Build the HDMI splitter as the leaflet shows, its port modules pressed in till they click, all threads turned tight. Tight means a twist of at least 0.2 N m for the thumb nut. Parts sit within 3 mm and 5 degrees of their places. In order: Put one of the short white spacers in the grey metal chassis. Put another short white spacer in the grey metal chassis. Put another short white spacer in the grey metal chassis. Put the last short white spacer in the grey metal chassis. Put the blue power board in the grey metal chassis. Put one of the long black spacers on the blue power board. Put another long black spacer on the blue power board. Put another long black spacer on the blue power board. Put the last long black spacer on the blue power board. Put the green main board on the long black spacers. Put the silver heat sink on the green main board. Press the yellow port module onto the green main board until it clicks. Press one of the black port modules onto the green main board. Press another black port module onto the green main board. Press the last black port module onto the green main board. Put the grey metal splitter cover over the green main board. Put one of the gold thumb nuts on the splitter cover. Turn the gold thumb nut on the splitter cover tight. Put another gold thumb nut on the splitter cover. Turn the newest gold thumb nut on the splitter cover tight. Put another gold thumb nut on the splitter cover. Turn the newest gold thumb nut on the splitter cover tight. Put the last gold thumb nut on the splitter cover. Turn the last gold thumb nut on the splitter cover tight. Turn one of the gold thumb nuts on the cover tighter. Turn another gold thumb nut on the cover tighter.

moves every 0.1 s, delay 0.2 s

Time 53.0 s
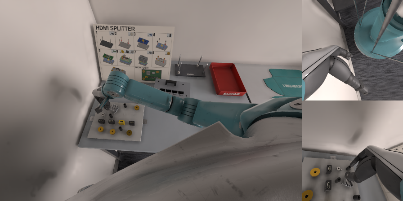C557 R446620321492599489422500563012t515527624i515566625m506544574e538594299 L452705190531570436528429435096t515512623i521394624m504394625e454595165 E474557

hold
hold
hold
R500509498t500499500i500501500
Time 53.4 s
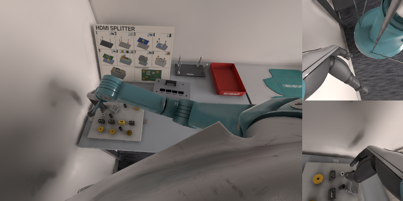C557 R442622319491599489422500563012t515527624i515566625m506544574e535593298 L451705190531570436528429435096t515512623i521394624m504394625e454595165 E474557

R499518496t500503500i500497500m500500499
R500525496500499500500t500501500i500500501m500500501
R500526498t500502500i500499500m500499500
R500523499t501506499i501494499m500500498
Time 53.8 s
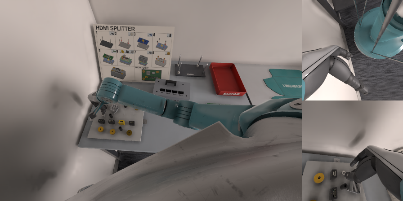C557 R442625318491599489422500563012t515527624i515566625m506544574e535594297 L451705190531570436528429435096t515512623i521394624m504394625e454595165 E474557

R500517500t500499501i499500500m500500501
R500508500m500500501
R500503500t499497501i499503501
Ri500501500
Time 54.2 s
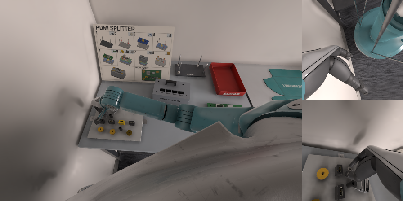C557 R442634318491599489422500562006t516532624i516562625m506544573e536596294 L451705190531570436528429435096t515512623i521394624m504394625e454595165 E474557

hold
Rt500504500i500496500
Rt500506500i500495500
Rt500506500i500495500
Rt500506500i501494500
Rt500506500i501494500
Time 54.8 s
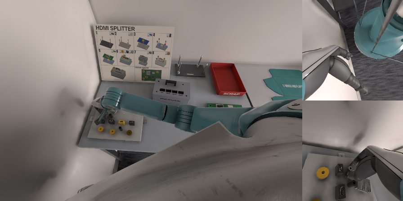C557 R442635318491599489422500562006t515531625i515563626m506543574e536596294 L451705190531570436528429435096t515512623i521394624m504394625e454595165 E474557

Rt500503499i500498499
Rt501506498i501494498m500500499
Rt501510496i502491496m500500497
R500499500t501511496i502489496
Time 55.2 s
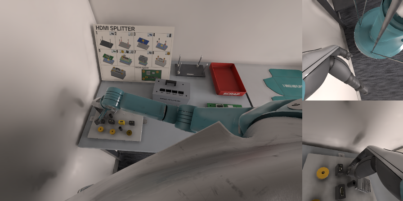C557 R442635318491599489422500562001t515535625i516559626m506543574e536596294 L451705190531570436528429435096t515512623i521394624m504394625e454595165 E474557

R500490500t501512496i502488496m500500497
R502478501i501489497m500500497
R512468507500502500500m500500497
R524464513500503500500m500500497
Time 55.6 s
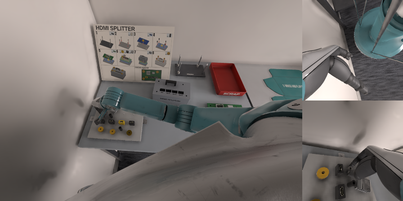C557 R442634318491599489422500562000t515536624i516559625m506544572e536596295 L451705190531570436528429435096t515512623i521394624m504394625e454595165 E474557

R536467519500503500500e528494520
R544474522500503500500i502489496m500500497e536493521
R548480525500503500500e540494517
R549484525500504500500e540494511
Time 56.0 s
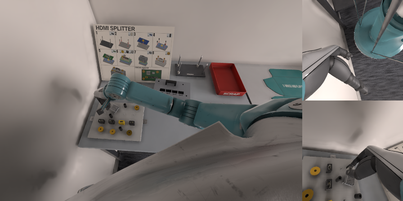C557 R449621321490599490423499564000t515536624i516559626m506544568e543595300 L452705190531570436528429435096t515512623i521394624m504394625e454595165 E474557

R550487526500504499500m500500497
R550489526499503499500
R550491526499503500500
R551492526500504500500m500501498
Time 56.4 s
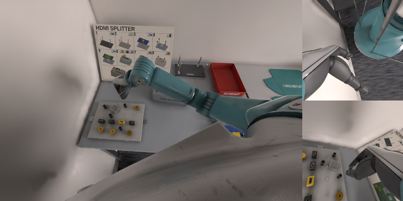C557 R471613333490599491427499569000t515536624i516558626m507544566e560592305 L451705190531570436528429435096t515512623i521394624m504394625e454595165 E474557

R551493526500504500500
R551494526500503499500
R551495527500503499500
R551496527500503500500
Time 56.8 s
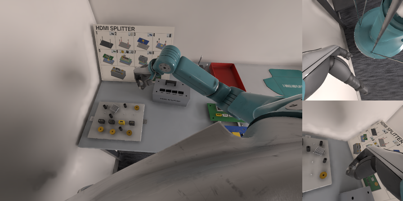C557 R493609344489599491431499572001t515536624i516558626m507545563e578587306 L451705190531570436528429435096t515512623i521394624m504394625e454595165 E474557

R551496526500504500500
R551497526500504500500
R551497526500504499500
R551498527500503499500
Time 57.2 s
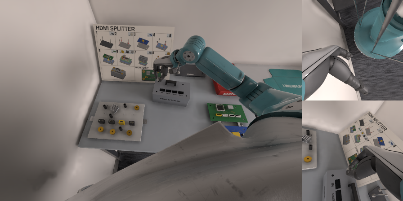C557 R514607355489599491434499576001t515536624i516558626m507545562e595580304 L451705190531570436528429435096t515512623i521394624m504394625e454595165 E474557

R551498527500503500500
R552499527500504500500
R552500526500504499500
R551501526500504499500
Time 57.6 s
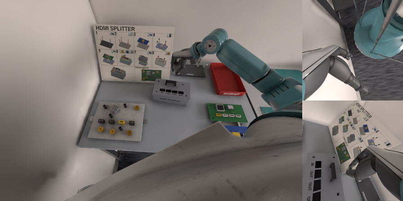C557 R536606367489599492438500579001t515536624i516558626m507545562e606571301 L451705190531570436528429435096t515512623i521394624m504394625e454595165 E474557

R551501526500504500500
R551502526500503500500
R551503526500503500500
R550504526501503500500
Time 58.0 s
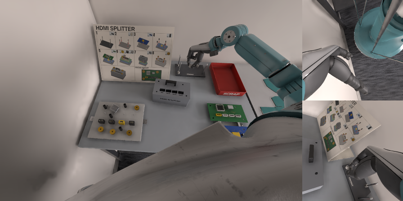C557 R558606378488599492443500582001t515536624i516558626m507545562e611565299 L451705190531570436528429435096t515512623i521394624m504394625e454595165 E474557

R545506523500503499500
R538508520500503499500
R526510514
R514510507
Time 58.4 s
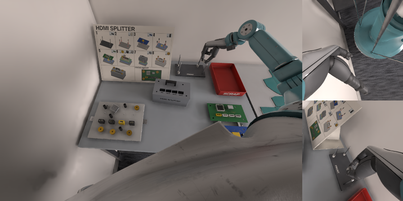C557 R576607387487599493446499584001t515536624i516558626m507545562e610564303 L451705190531570436528429435096t515512623i521394624m504394625e454595165 E474557

R506507503500501499500
hold
hold
hold
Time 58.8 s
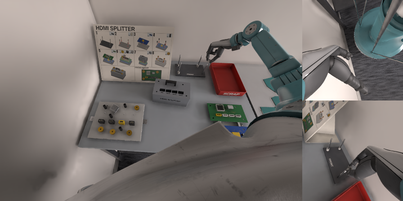C557 R586611392488599493448500585001t515536624i516558626m507545562e607564306 L451705190531570436528429435096t515512623i521394624m504394625e454595165 E474557

R499501499
R498503498
R498504498
R497504498
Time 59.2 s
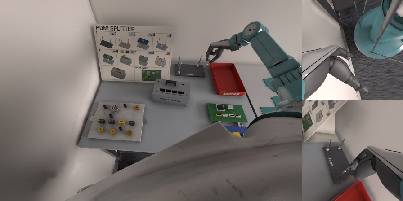C557 R586612392488599493448500586001t515536624i516558626m507545562e607564305 L451705190531570436528429435096t515512623i521394624m504394625e454595165 E474557

R498505499501500500500
R499506500
R500506500
R500506500
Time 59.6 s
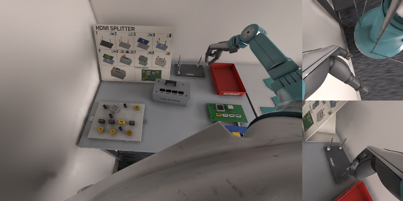C557 R585614392488599494448499585001t515536624i516558626m507545562e607565304 L451705190531570436528429435096t515512623i521394624m504394625e454595165 E474557

R500506500t502511497
R500506500
R500505500
hold
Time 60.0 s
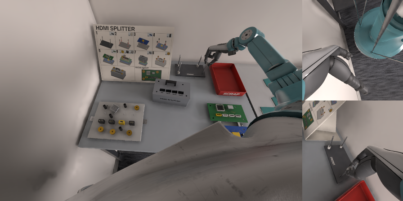C557 R585616392488599494448499586001t515536624i516558626m507545562e607566304 L451705190531570436528429435096t515512623i521394624m504394625e454595165 E474557

R500502500
hold
hold
R500509500
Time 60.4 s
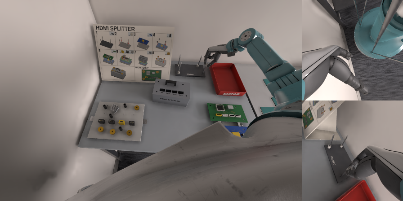C557 R585618392488599494448499586001t516535625i516558625m507545562e606567304 L451705190531570436528429435096t515512623i521394624m504394625e454595165 E474557

R500519500
R500527500
R500531500
R500527500
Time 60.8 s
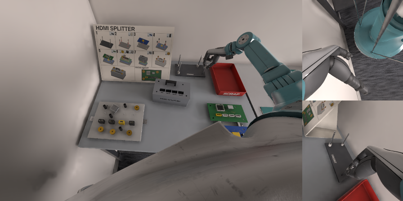C557 R585623392488599494448499586001t516535625i516558625m507545562e605568305 L451705190531570436528429435096t515512623i521394624m504394625e454595165 E474557

R500521500
R500515500
R500512500
hold
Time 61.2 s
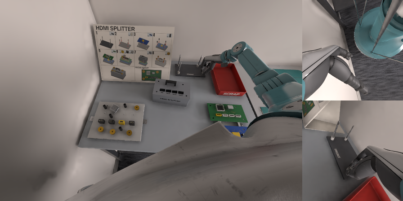C557 R585633392488599494448499586001t516536625i516558626m507545562e600572306 L451705190531570436528429435096t515512623i521394624m504394625e454595165 E474557

R500502500
hold
hold
Rt501506498i501494498
Rt499500500i500499500
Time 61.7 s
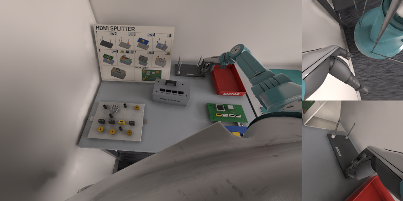C557 R585635392488599494448499586001t516536625i516558626m507545562e599573306 L451705190531570436528429435096t515512623i521394624m504394625e454595165 E474557

Rt500499500i500501500
Rt500498500i500501500
Rt500498500i500502500
Rt500497500i499503500
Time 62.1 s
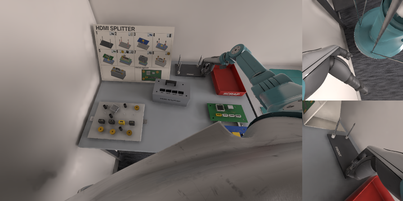C557 R585635392488599494448499586003t516534625i516560626m507545562e599573306 L451705190531570436528429435096t515512623i521394624m504394625e454595165 E474557

Rt500492500i499506500m500499504
hold
Rt499493499i500503499m500499508
Rt499495499
Rt499498500
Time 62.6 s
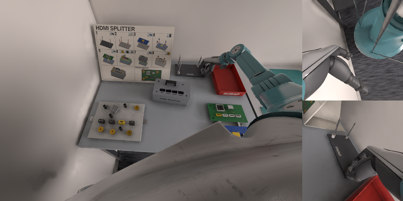C557 R585635392488599494448499586009t516530625i515564626m507544564e599573306 L451705190531570436528429435096t515512623i521394624m504394625e454595165 E474557

Rt500502500m500501503
Rm500500502
Rt500503500m500500502
Rm499500502
hold
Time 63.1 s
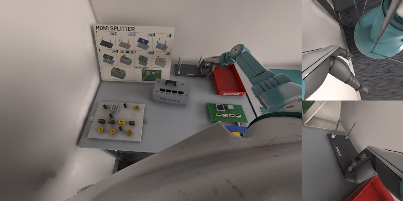C557 R585635392488599494448499586013t515527624i515566625m507544572e599573306 L451705190531570436528429435096t515512623i521394624m504394625e454595165 E474557

hold
Rm500500501
R500496500
R500488500
R500478500
R500468500
R500464500
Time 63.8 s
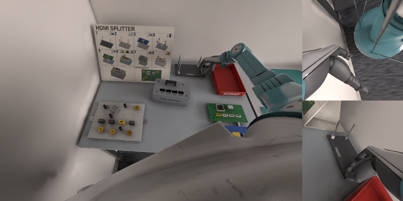C557 R585634392488599494448499585012t515528624i515566625m506543574e600573306 L451705190531570436528429435096t515512623i521394624m504394625e454595165 E474557

R500465500
R500472500
R500480500
R500489500
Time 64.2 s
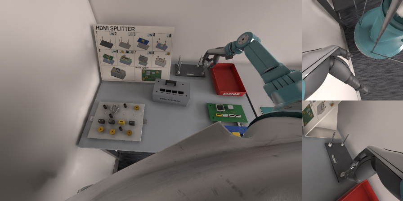C557 R585619392488599494448499586012t515528624i515566625m506543574e605568304 L451705190531570436528429435096t515512623i521394624m504394625e454595165 E474557

hold
R500499500
hold
hold
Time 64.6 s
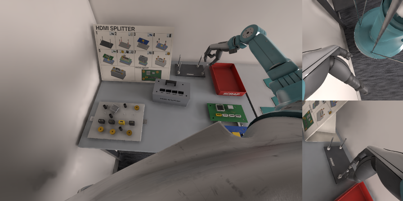C557 R585614392488599494448499586012t515528624i515566625m506543574e607566304 L451705190531570436528429435096t515512623i521394624m504394625e454595165 E474557

Rt500499501i500502501
Rt500491502i500511503m500501510
Rt500477502i501524502m499512532
Rt500467499i505533499m497541547
Rt500469497i505527497m497555540
Ri504516497m499546519
Ri502506498m500529503
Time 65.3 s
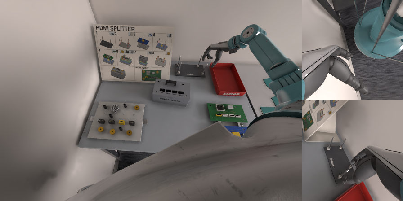C557 R585614392488599494448499586037t515513627i516583628m505547596e607566304 L451705190531570436528429435096t515512623i521394624m504394625e454595165 E474557

Rm501513499
hold
R502499496500501500500t500508501i500497500m500494499
R506498488500503499500t500511501i500492500m500488500
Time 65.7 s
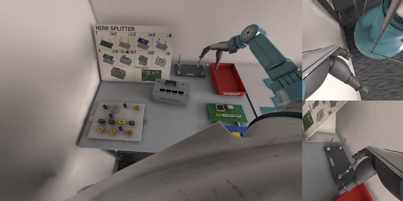C557 R585614392488599494448499586096t515489623i521604625m504602626e607566304 L451705190531570436528429435096t515512623i521394624m504394625e454595165 E474557

R510496478500505499500t500513501i500491500m500488500
R513494469500508499500t500512500m500487500e524500466
R515493464500510499500t500512500i500492499m500488500e519509459
R519494458499512498500t500512500i500490500m500488500e515515452
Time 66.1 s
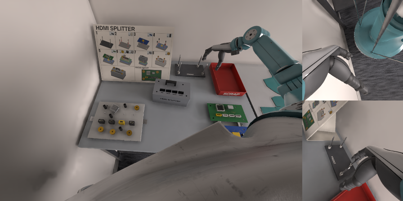C557 R586613388489599494451500587084t515497624i521596627m504597625e612564299 L451705190531570436528429435096t515512623i521394624m504394625e454595165 E474557

R522494452499514498500t500513500i500489500m500488500
R524495448499514498500t500511500i500489500m500488500
R525496448500514498500t500509500i500489500m500495500
R525498448499515497500t500502500i500495500m500495500
